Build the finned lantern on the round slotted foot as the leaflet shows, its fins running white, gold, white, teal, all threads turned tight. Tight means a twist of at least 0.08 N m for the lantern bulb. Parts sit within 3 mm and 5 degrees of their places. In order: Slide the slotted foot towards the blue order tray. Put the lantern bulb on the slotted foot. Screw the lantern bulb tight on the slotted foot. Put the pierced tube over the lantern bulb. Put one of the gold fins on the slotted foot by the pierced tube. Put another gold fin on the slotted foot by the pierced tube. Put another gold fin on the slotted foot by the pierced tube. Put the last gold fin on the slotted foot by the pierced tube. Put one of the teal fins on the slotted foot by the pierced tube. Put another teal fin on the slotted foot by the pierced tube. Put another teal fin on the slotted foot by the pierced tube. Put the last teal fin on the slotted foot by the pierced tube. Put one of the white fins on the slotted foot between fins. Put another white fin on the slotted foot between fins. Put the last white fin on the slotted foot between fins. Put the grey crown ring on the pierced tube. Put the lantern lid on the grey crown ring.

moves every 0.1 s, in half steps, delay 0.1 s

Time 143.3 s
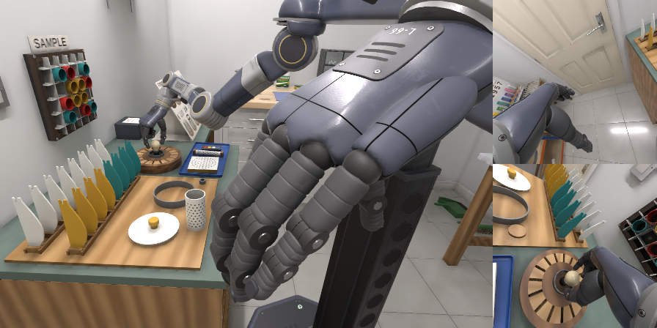C527 R418600488500600501436501423027t515518624i515576625m506543574r490541566l478539559e475556449 L513532288500600500593500536096t515512623i521394624m504394625r487393622l472396602e595526268

Rt500505500i500495500
hold
Rt500505500i500495500
Rt500504500i500495500
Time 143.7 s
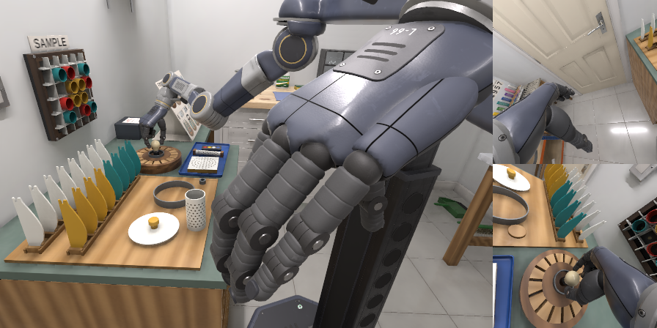C527 R418600488500600500436501424020t515522624i515572625m506543574r490541566l478539559e475556449 L513532288500600500593500536096t515512623i521394624m504394625r487393622l472396602e595526268

Rt500504500i500495500
Rt500504500i500495500
Rt500501500i500498500
Rt500505499i501494499m500500499r500500499l501500499
Rt501510497i502490497m500500497r500500497l501500497
Rt501512497i502488497
Rt501513497i501488497m500500497r500500497l501500497
R503498499m500500497r500500497l501500498
